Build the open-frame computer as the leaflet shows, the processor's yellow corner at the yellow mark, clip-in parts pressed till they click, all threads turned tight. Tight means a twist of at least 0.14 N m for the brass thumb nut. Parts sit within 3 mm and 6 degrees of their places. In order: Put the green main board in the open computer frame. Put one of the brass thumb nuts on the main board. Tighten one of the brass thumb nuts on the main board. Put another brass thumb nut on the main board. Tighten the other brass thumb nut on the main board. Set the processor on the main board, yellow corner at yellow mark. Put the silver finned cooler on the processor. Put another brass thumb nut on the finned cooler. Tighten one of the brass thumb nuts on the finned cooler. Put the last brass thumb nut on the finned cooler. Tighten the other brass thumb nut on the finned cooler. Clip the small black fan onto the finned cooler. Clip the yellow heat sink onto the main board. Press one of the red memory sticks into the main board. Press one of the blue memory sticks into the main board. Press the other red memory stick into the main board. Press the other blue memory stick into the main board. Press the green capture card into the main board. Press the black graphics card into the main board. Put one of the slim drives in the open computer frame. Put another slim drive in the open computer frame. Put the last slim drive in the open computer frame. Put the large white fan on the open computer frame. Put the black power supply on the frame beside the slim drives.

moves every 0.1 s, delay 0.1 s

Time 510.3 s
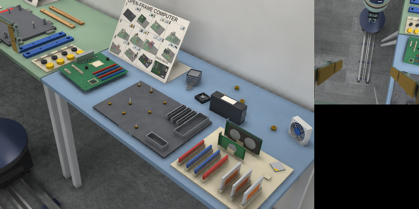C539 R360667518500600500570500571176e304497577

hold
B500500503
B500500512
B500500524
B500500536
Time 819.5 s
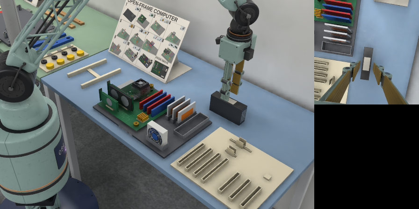C539 R574715541500600500569500573054e484555528

R500519500
R501516499
R500510499
R500506500
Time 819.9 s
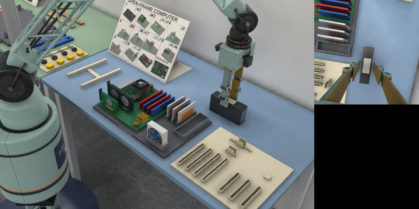C539 R574722541500600500569500573054e487558528

hold
R500501500
R500501500500500500460
R500500500500500500460
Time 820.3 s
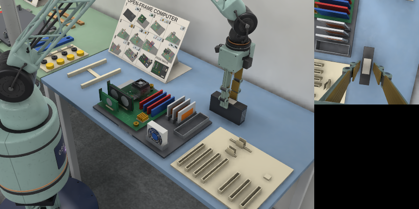C539 R574723541500600500569500573054e488559528

R500500500500500500460
R500499500500500500460
R500500500500500500490
R500500500500500500490
R500500500500500500490
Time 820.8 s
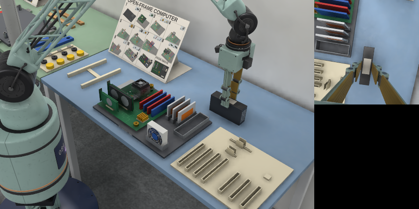C539 R574723541500600500569500573039e488559528

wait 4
R500496500
R500492500500499500500
R499483499500498500500
R497474498500496499500
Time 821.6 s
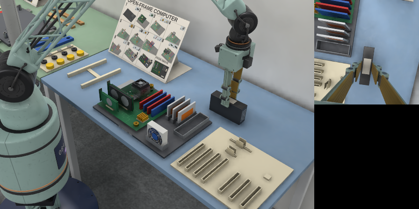C539 R574722541500600500568500573039e488559528

R491465495500490500500
R485463492500483500500
R478465488500476500500
R474468485500471500500
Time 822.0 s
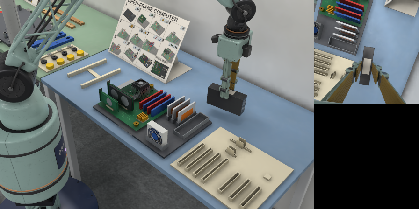C539 R569709539500600500554500584039e480551527

R471473483500468501500
R471481483500467502500
R471490483499466502500
R470495483499466501500
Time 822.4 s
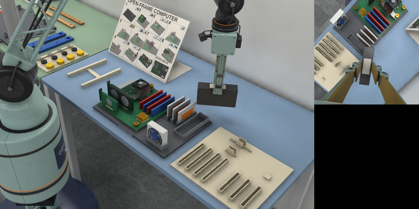C539 R557700532501600501509499600039e467542522

R470497483499467501500
R471499483499467501500
R472504484499469502500
R474511485499471502500
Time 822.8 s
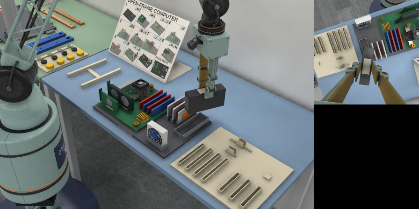C539 R545700525502600500461500592039e458536518

R478518487499475502500
R483522490500480501500
R489520494500487501500
R493513496499493501500
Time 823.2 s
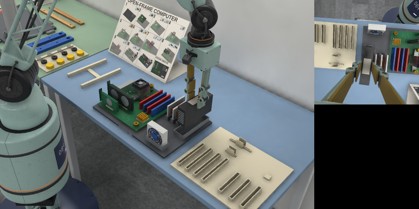C539 R537709520501600501432500573039e457536516

R496504498499497501500
R499500500
hold
hold
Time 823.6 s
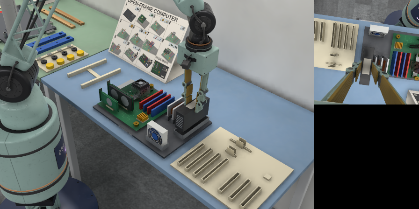C539 R536712519500600500429500571039e459537516

hold
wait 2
R500501500
R500504500
R500507500
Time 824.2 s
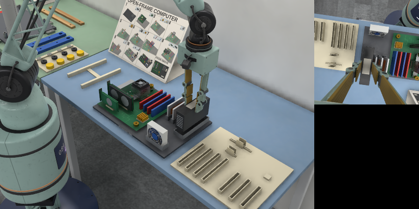C539 R536712519500600500429500571039e460537516

R499508500
R499511500
R500512500
R500510500
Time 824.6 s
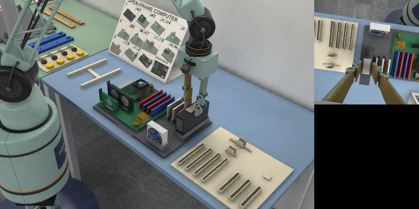C539 R536717519500600500429500571039e463539516

R500506500
R500502500
hold
hold
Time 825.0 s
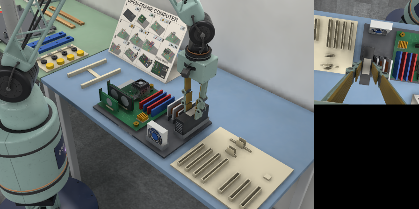C539 R536720519500600500429500571039e466541516

R500502500500500500510
R500502500500500500506
hold
hold
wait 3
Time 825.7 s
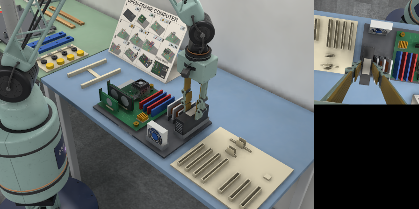C539 R536721519500600500429500571046e466541516

hold
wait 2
R500496500
R500492500
R500485500
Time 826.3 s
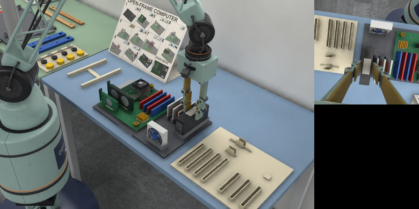C539 R536720519500600500429500571046e466541516

R499479500
R497472502
R494468505
R486467510
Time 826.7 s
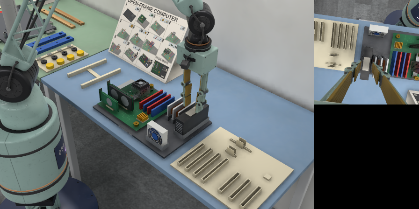C539 R534708520501600500429500571046e456535516

R479467514500500501540
R472467519500500501540
R468467521500500501540
R466467523500500501540
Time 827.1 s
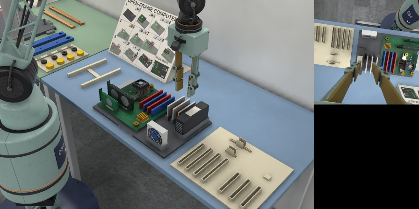C539 R526696526501600500429501571050e444529518

R466467523501500501540
R469470521501500502530
R473474518
R481482513
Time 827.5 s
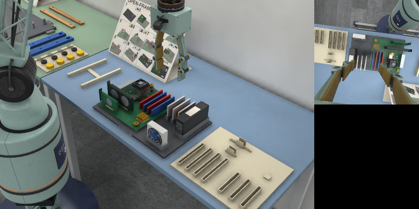C539 R512683535502600499429502571100e424522520

R487490508
R495496503
hold
R500500500
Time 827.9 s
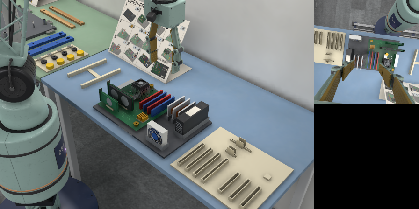C539 R508679538501600499429501571100e417520520

hold
hold
hold
hold
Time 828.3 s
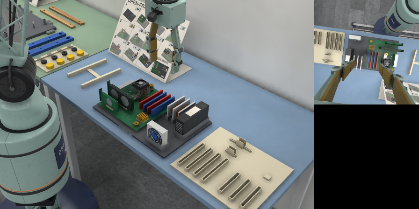C539 R508679538500600500429500571100e417520520

hold
hold
hold
hold
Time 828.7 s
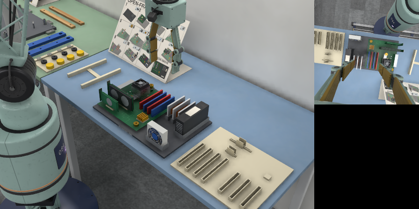C539 R508679538500600500429500571100e417520520

hold
hold
hold
hold
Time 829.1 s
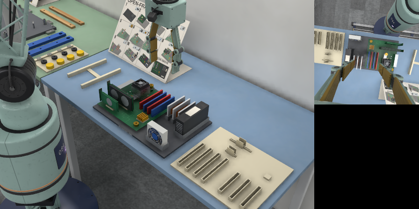C539 R508679538500600500429500571100e417520520

done
